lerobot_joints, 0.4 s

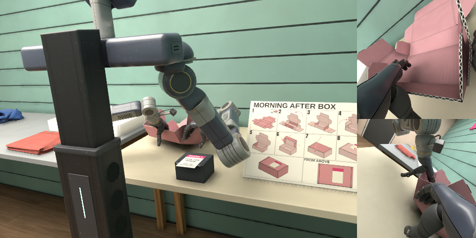R joints 51 35 -66 84 87 -75 -71, 460 -77 70, 5 38 -92, 11 92 38, 67, tips 15 6 124, 21 88 125, 4 88 125, -12 88 122, -27 90 109. L joints 35 47 -92 103 9 -89 78, 484 95 53, 5 1 -100, -97 -25 -5, 96, tips 16 36 106, 21 -130 107, 4 -130 109, -12 -131 104, -31 -125 84. Torso joints 567. Base. Camera -767 -640 532, 86 44 -25, 43 -90 -8
{"right_j1.pos": 51.5, "right_j2.pos": 35.1, "right_j3.pos": -66.5, "right_j4.pos": 84.4, "right_j5.pos": 87.3, "right_j6.pos": -74.9, "right_j7.pos": -70.6, "right_grip.pos": 70, "right_thumb_x.pos": 15.3, "right_thumb_y.pos": 5.8, "right_thumb_z.pos": 124.2, "right_index_x.pos": 20.8, "right_index_y.pos": 87.9, "right_index_z.pos": 124.9, "right_middle_x.pos": 4.1, "right_middle_y.pos": 88.0, "right_middle_z.pos": 125.4, "right_ring_x.pos": -12.5, "right_ring_y.pos": 88.0, "right_ring_z.pos": 121.7, "right_little_x.pos": -27.3, "right_little_y.pos": 89.7, "right_little_z.pos": 109.0, "left_j1.pos": 35.3, "left_j2.pos": 47.4, "left_j3.pos": -92.0, "left_j4.pos": 102.5, "left_j5.pos": 8.7, "left_j6.pos": -88.9, "left_j7.pos": 77.9, "left_grip.pos": 100, "left_thumb_x.pos": 15.6, "left_thumb_y.pos": 36.2, "left_thumb_z.pos": 106.4, "left_index_x.pos": 21.1, "left_index_y.pos": -130.0, "left_index_z.pos": 107.1, "left_middle_x.pos": 4.1, "left_middle_y.pos": -130.2, "left_middle_z.pos": 108.6, "left_ring_x.pos": -12.2, "left_ring_y.pos": -130.7, "left_ring_z.pos": 104.1, "left_little_x.pos": -30.6, "left_little_y.pos": -124.8, "left_little_z.pos": 83.6, "t1.pos": 567.2, "forward.pos": 0.0, "left.pos": 0.0, "turn_left.pos": 0.0}

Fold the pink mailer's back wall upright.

{"right_j1.pos": 52.3, "right_j2.pos": 35.2, "right_j3.pos": -66.7, "right_j4.pos": 85.3, "right_j5.pos": 86.5, "right_j6.pos": -75.3, "right_j7.pos": -69.5, "right_grip.pos": 70, "right_thumb_x.pos": 15.1, "right_thumb_y.pos": 6.1, "right_thumb_z.pos": 124.2, "right_index_x.pos": 20.8, "right_index_y.pos": 87.7, "right_index_z.pos": 125.0, "right_middle_x.pos": 4.1, "right_middle_y.pos": 87.8, "right_middle_z.pos": 125.3, "right_ring_x.pos": -13.3, "right_ring_y.pos": 88.0, "right_ring_z.pos": 121.7, "right_little_x.pos": -27.1, "right_little_y.pos": 89.9, "right_little_z.pos": 109.3, "left_j1.pos": 35.5, "left_j2.pos": 47.7, "left_j3.pos": -91.8, "left_j4.pos": 102.4, "left_j5.pos": 9.9, "left_j6.pos": -88.6, "left_j7.pos": 76.7, "left_grip.pos": 100, "left_thumb_x.pos": 14.6, "left_thumb_y.pos": 36.2, "left_thumb_z.pos": 105.4, "left_index_x.pos": 20.6, "left_index_y.pos": -130.2, "left_index_z.pos": 106.5, "left_middle_x.pos": 4.2, "left_middle_y.pos": -130.3, "left_middle_z.pos": 108.7, "left_ring_x.pos": -12.1, "left_ring_y.pos": -130.8, "left_ring_z.pos": 104.1, "left_little_x.pos": -30.4, "left_little_y.pos": -124.5, "left_little_z.pos": 83.4, "t1.pos": 567.3, "forward.pos": 0.0, "left.pos": 0.0, "turn_left.pos": 0.0}
